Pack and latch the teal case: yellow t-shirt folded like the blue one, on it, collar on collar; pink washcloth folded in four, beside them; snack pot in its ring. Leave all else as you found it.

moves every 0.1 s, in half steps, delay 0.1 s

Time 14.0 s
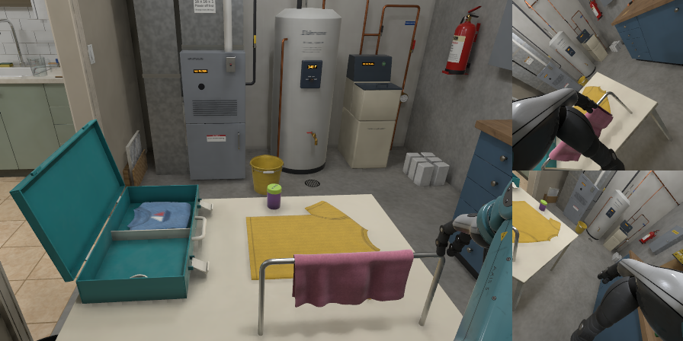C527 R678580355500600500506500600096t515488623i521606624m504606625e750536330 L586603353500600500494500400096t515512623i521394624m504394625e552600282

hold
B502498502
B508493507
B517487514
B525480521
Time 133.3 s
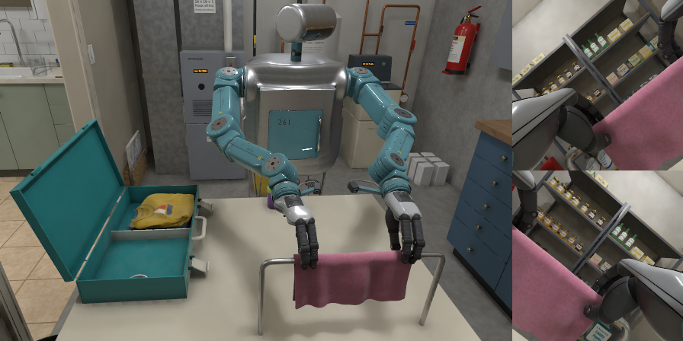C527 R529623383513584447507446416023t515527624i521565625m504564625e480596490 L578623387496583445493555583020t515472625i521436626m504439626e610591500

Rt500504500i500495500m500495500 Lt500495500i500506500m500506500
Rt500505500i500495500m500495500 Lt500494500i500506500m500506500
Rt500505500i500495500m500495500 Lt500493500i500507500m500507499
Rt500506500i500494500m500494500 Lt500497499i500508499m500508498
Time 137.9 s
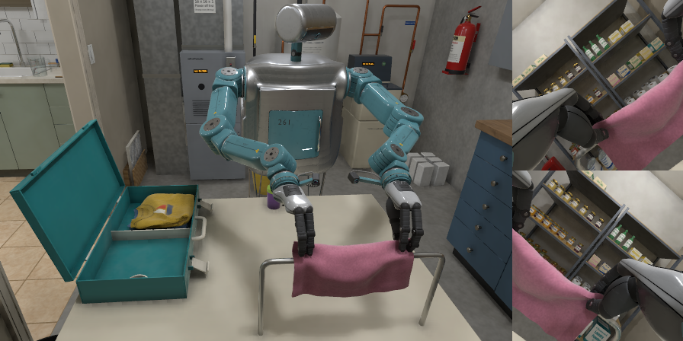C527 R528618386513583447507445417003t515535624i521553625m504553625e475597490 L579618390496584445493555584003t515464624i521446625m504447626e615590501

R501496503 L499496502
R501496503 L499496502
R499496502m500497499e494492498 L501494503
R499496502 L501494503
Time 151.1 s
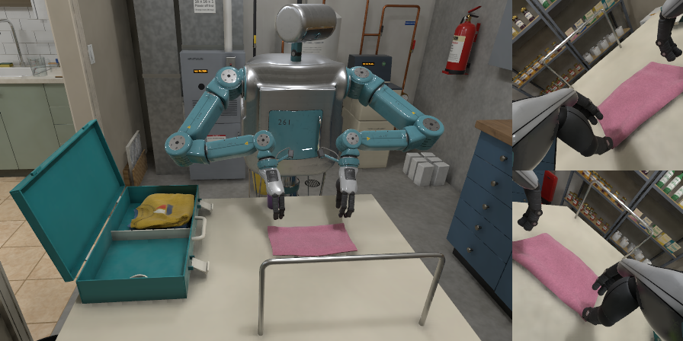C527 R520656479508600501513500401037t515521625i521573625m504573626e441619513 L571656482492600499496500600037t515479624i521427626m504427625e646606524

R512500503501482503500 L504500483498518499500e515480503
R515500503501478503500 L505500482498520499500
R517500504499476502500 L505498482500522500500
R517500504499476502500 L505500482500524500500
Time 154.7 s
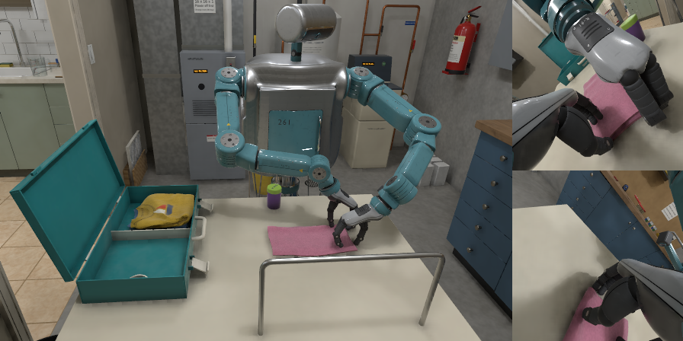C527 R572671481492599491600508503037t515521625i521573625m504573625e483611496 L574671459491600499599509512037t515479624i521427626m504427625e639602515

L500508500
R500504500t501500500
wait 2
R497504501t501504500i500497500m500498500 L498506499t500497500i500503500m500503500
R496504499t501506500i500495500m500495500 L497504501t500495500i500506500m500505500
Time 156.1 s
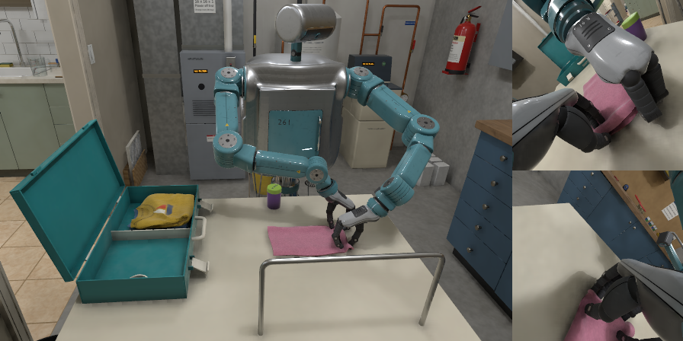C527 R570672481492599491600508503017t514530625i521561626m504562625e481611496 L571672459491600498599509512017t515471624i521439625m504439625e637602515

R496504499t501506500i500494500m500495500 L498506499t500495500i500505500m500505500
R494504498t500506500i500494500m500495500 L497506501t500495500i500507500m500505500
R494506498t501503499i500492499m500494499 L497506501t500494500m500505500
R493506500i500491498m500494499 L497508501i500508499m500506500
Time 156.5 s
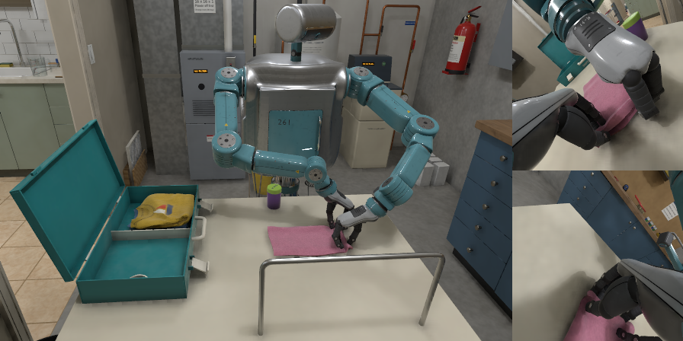C527 R569672481492599491600508503010t514533625i521557627m504557626e480611496 L571671459491600499599509512010t515468625i521444626m504443626e637602514

Ri500495499m500493499 Lt500497499i500504499m500506499
R496506499t501503499m501494499 L500508500m500507499
Rm501493499 Lm500507499
Rt501508498i499494498m501497498 Lt500486497i499508497m500503498
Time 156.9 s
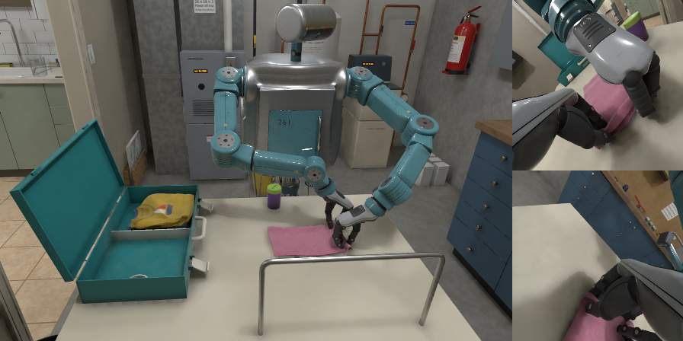C527 R569672481492599491600508503008t514531625i522554627m504553627e479611496 L570671459491600499599509512007t515471626i521449626m504448626e636602514

Rt502515496i499489496m500495497 Lt501478494i499512495m501505496
Rt503523493i498484494m500493496 Lt502472491i498515493m501506495
Rt503524492i498484493m500492495
Rm501492496
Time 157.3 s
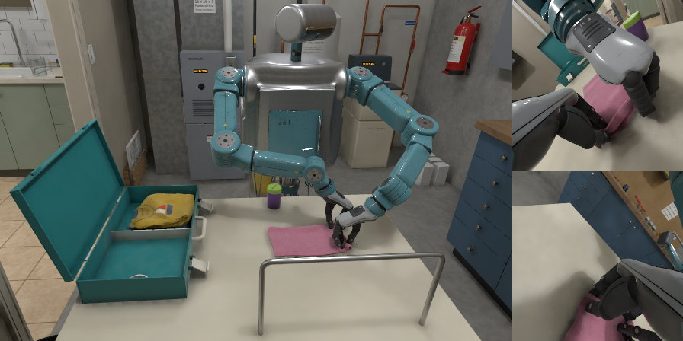C527 R569672481492599491600508503004t514533625i521552626m504552626e479611496 L570671459491600499599509512003t517469626i525453625m504449625e636602514

Ri499484493m501492496 Li494510496
hold
R497500501 L503502499
R496490499501500498500i497485494 L503492499499500497500i495512495
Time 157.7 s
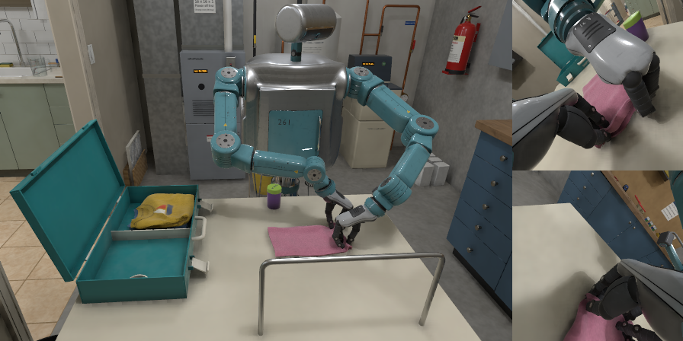C527 R569672481492599491600508503003t514534625i523551626m504552625e479611496 L570671459491600499599509512003t516468626i525452625m504449625e636602514

R496482499 L498484499501500496500i495513494m500506497
R494478501501500496500 L496478499501500496500
R493476500501500496500t504523492m501492497 L493478500501500496500
R489476498501500496500i498486494m501492496 L491476499501500496500
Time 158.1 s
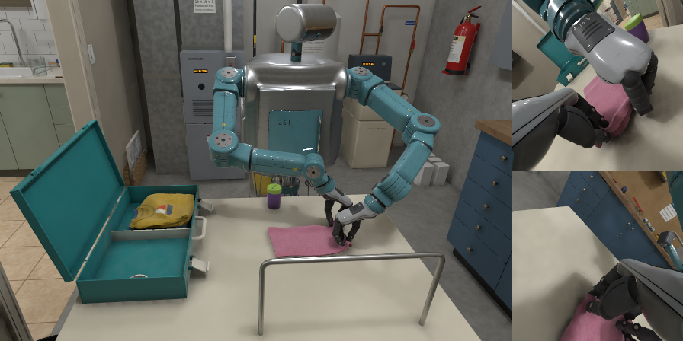C527 R568668481494599491600506503003t513533625i522550626m504551625e477610495 L570668459494600499599506512002t516468626i525452625m504449625e637600513

R488476499500500493500 L487474498502500494500t501474491
R483476500500500493500t504524492 L484474499500500493500
R478474500500500493500 L478474497500500493500
R475474498502500494500m501492496 L475474498502500494500e484474482
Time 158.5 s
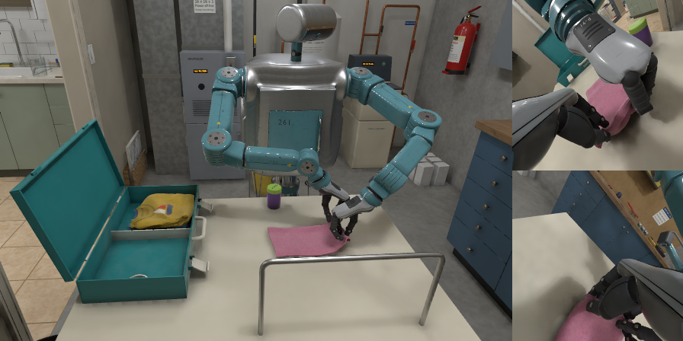C527 R565662481499600491600501503002t514534625i522550626m504551626e470609495 L567662459499600500599501512002t516468626i525453625m504450624e635595511

R471476497502500494500 L471476497502502494500
R465476498500500493500m500491496 L466478496500500493500
R471482497 L472484498499500494500m501506498
R486494500i497484493 L487492498
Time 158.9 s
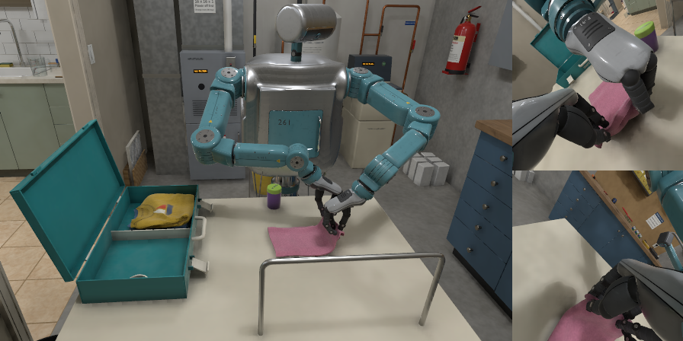C527 R559658480504600491600497503002t514534625i522551626m505552626e463608495 L561658458503600500599497512002t516468626i525453625m504450624e632591507

Re497492498 L498498499
Rt504524491m502491495 Lm500507497
hold
hold
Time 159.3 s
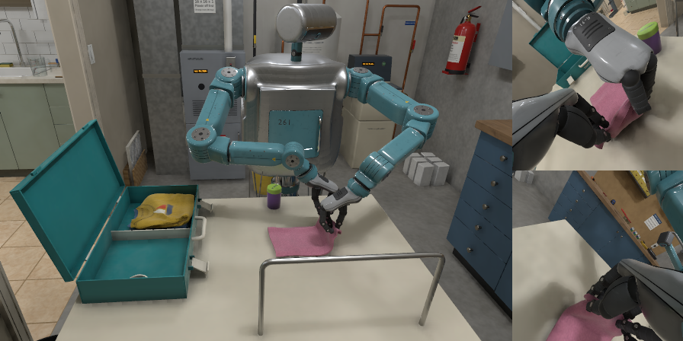C527 R558657480504600491600496503001t514534625i525549625m504551626e462606495 L559657458504600500599496512002t516468626i525453625m504450625e631590507

Lt501473490
R493496500499500497500 L491498499501500498500i495512494
R474490499501500496500 L473490496501500496500
R458486498500500493500 L459486496500500493500i496514494
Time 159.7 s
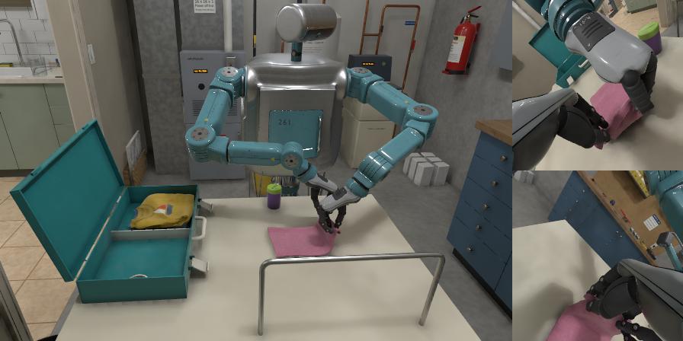C527 R557656480505599491600495503001t514534625i525549625m505551626e461606495 L558656458504600501599495512002t513468625i520452625m504450625e630590506

R451488498501500491500 L453486494501500491500t505473491
R449492497501500491500 L451490493501500491500
R449494497500500493500 L448494494500500493500
R449498497500500493500 L447498496500500493500e446486483
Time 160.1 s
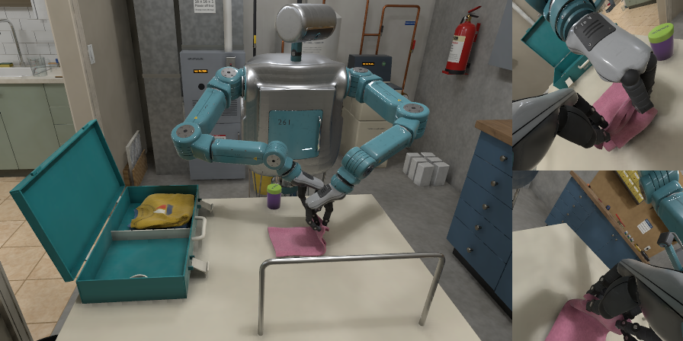C527 R546654479511599491599489503001t514534625i525549625m505551626e450606499 L548654457511599502599489512002t515468626i523452625m504450625e621588502

R449502497501500491500 L450502495500500493500
R450508495503500492500 L452506496501500491500
R455512496502500494500 L453510497501500491500
R456514497500500493500 L457514495500500493500
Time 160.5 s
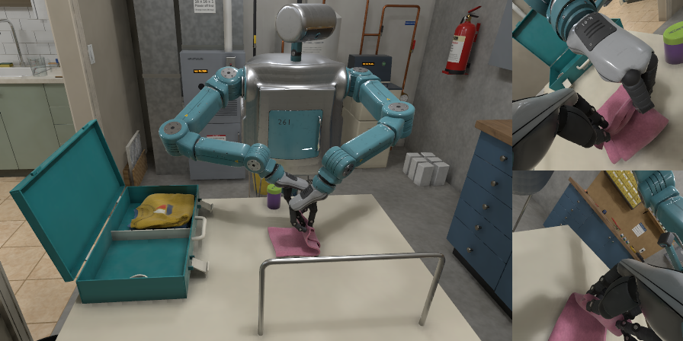C527 R536655478517598492599483503001t514534625i525549625m505551626e439605504 L538655456516599503598483512002t515468626i523452625m504450625e609586499

R461516497500500493500 L461516497500500493500
R463518497500500493500 L463518497500500493500
R468520497500500493500 L469520496500502493500
R472522498500500493500 L473522496500502493500
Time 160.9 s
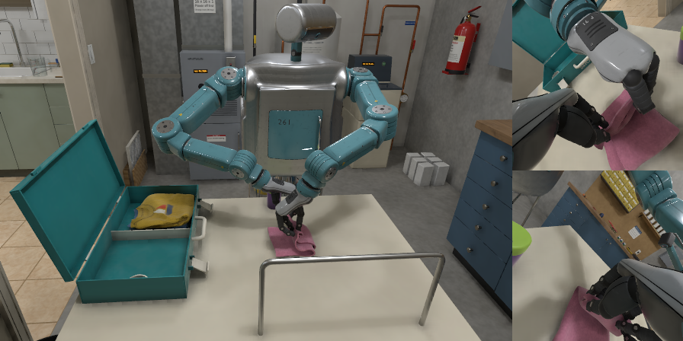C527 R528658477522597492597478503001t514534625i525549625m505551626e432606510 L530658455522598503597478512002t515468626i523452625m504450625e597588498

R477524499 L477522499499500494500e459522506
R479522498501500496500 L481522499499500494500e464526510
R484522499500500493500 L485522497499500494500e464522510
R488522499 L489520498500500493500e467516509
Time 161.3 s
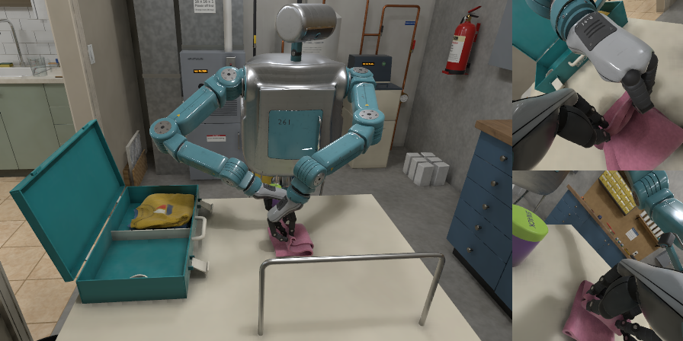C527 R523663477526596492596474503001t514534625i525549625m505552626e429608514 L525663455526597503596474511002t515468626i523452625m504450625e588592500

R491520499501500496500 L491520499
R496518499501500496500 L496518499501500496500
R497518501501500496500 L497518501501500496500
R497514501 L497514501
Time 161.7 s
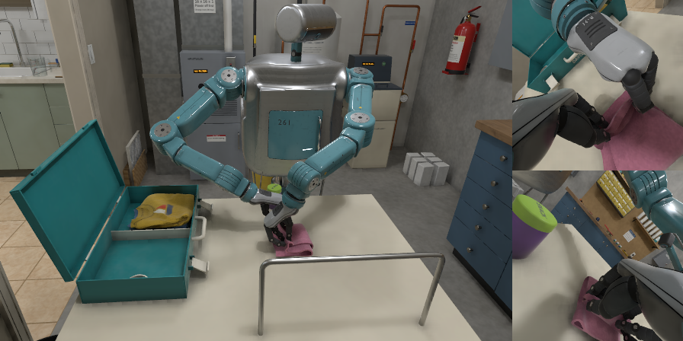C527 R522667477530595492595470503001t514534625i525549625m505552626e428610517 L524667455529595504595470511002t515468626i523452625m504450625e582595501

L500508500499500497500
hold
R502502501
hold
Rt503521493i495488495m499492496 Lt502475492i496511495m501505497
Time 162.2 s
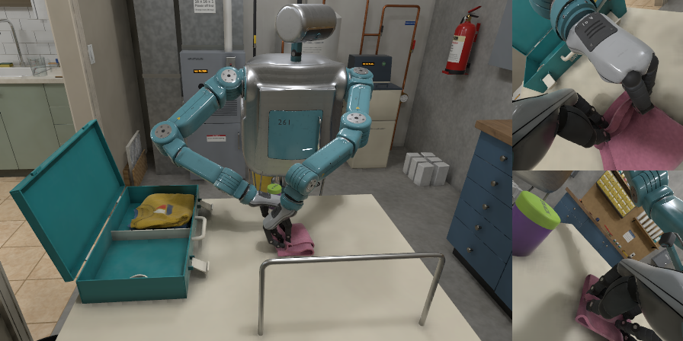C527 R522668477531595492595469503001t514534625i525549625m505552626e428611517 L523668455531595504594469512002t515468626i523452625m504450625e579596502

Rt502509496i496499498m499502498 Lt501488496i498500499m500495499
Rt502494499i497514500m499511498 Lt501503498i500484501m500485500
Rt502488500i499522501m500516500 Lt501511499i500480500m500482500
Rt503487500i499521499m500516499 Lt501513499i499480499m500484499
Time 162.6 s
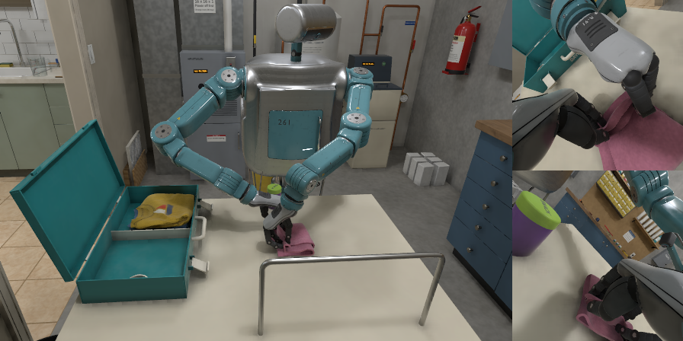C527 R522668477531595493595470503009t514533624i522555626m504557625e428612517 L524668455531595504594469512011t515467624i522443626m504440625e579596502

Rm500511500 Lt500511500i499488499m500490500
Rt501494500i499504499 Lt500504500i500496500m500496500
Rm500502501
Ri500499500 Lt500499500i500501500m500501500
